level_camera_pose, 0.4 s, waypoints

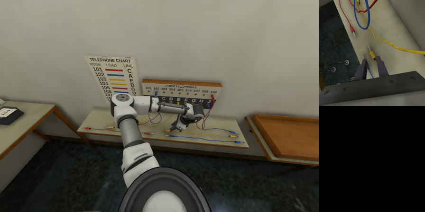R 88 605 398, -46 87 18, 34 -1 94, 26. Base. Camera 682, 0 71 70, 100 0 0
R522651350454587518534499594026 B500500500

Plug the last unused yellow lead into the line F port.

R518667352452587515528499596026
